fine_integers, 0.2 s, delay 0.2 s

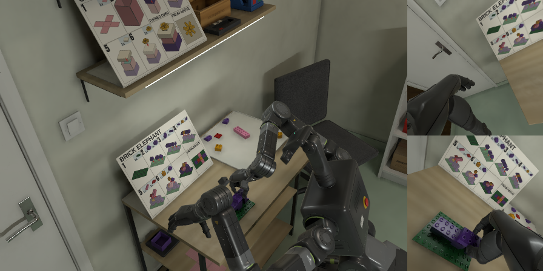R 466 62 856, 0 0 -100, 97 -26 0, 15, tips 15 25 124, 15 64 125, 7 45 63, -10 42 56, -22 42 51. L 500 411 1015, 0 0 -100, -100 0 0, 96, tips 15 12 123, 21 -106 124, 4 -106 125, -13 -107 122, -28 -104 102. Base. Camera 78 1090 2001, 36 -71 -61, -91 -41 -7
46561,6197,85562,-24899,-19127,5,1496,1509,2459,12425,1499,6442,12511,671,4469,6258,-1040,4216,5595,-2191,4152,5117,49960,41146,101522,22208,-22200,-27,9600,1504,1197,12309,2111,-10566,12424,400,-10619,12530,-1256,-10691,12154,-2814,-10436,10222,0,0,0

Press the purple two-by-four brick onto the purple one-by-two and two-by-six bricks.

46536,6221,84466,-24896,-19130,-5,13,1887,5806,11143,2204,3124,10998,670,4473,6252,-1015,4205,5598,-2122,4065,5186,49982,41145,101515,22212,-22206,-17,9600,1503,1197,12309,2111,-10565,12424,400,-10619,12530,-1256,-10690,12154,-2814,-10436,10223,-18,8,1
